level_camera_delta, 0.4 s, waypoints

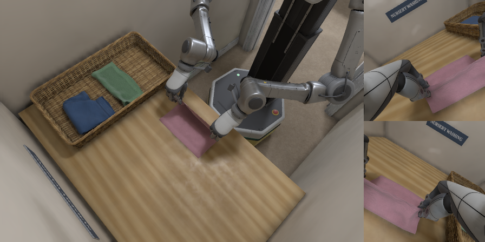R 43 1002 619, 10 99 -9, -72 1 -69, 0, tips 17 42 136, 27 54 136, 6 51 135, -11 51 132. L 187 1001 472, -9 99 11, 72 -1 69, 0, tips 17 -40 136, 24 -54 136, 6 -52 136, -11 -51 131. Base. Camera 1089, 5 89 46, 100 -6 0

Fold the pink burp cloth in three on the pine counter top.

R489508489504500496501t503522492i495487495m500495497 L488509489504500496500t503478492i498512495m500507496r500499500 B500500500
